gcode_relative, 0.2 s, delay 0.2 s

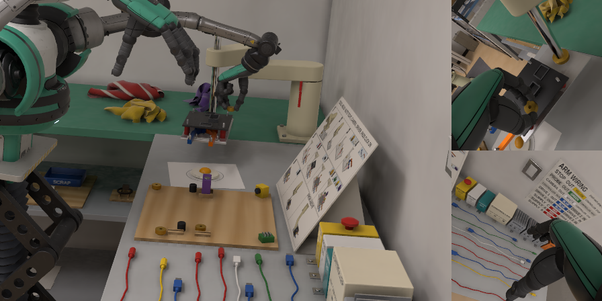R 393 -472 456, 0 0 -100, 100 0 0, 96, tips 15 -12 123, 21 106 124, 4 106 125, -13 107 122, -28 104 102. L 482 478 170, 0 -1 -100, 92 -40 0, 17, tips 15 -30 124, 24 -62 125, 6 -62 125, -10 -42 56, -22 -42 51. Base. Camera 566 -1638 713, -4 95 -31, 99 7 8

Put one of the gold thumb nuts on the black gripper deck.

T2 G91 G1 X-3.8 Y23.7 Z-7.4 A-0.1 B0.4 C3.0 S2.4
